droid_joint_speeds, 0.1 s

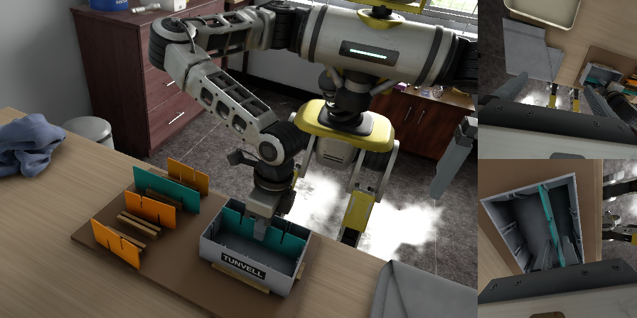R joints 91 29 -106 101 -92 75 -14, 423 -89 806, 0 0 -100, -100 5 0, 21. L joints 126 27 -112 70 -59 97 -141, 509 176 1080, 0 0 -100, 0 -100 0, 110. Torso joints 335. Base. Camera 858 -4 1311, -75 -26 -61, -39 92 9

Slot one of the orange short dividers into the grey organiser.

[0.05, 0.01, 0.03, 0.03, 0.05, 0.05, 0.00, 0.81, 0.00, 0.00, 0.00, 0.00, 0.00, 0.00, 0.00, 0.00, 0.000, 0.000, 0.000, 0.00]
